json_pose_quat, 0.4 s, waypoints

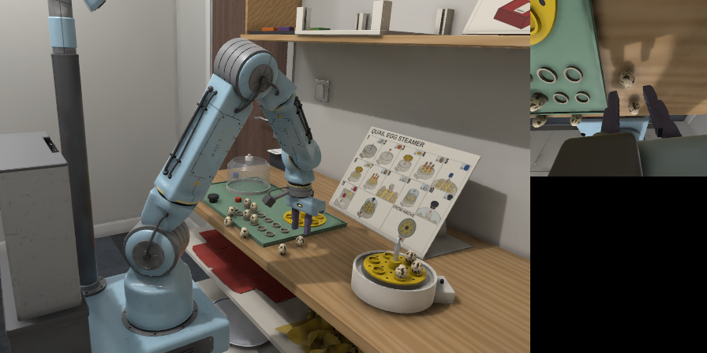R 442 10 58, 0 0 -100, 18 -98 0, 32. Base. Camera -207 -810 514, 53 80 -30, 84 -54 4
{"arm": {"position": [0.442, 0.010, 0.058], "rotation": [0.001, -0.996, -0.089, 0.000], "gripper": 0.032}, "base": [0.000, 0.000, 0.000]}

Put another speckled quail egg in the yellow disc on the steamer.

{"arm": {"position": [0.443, 0.011, 0.024]}}
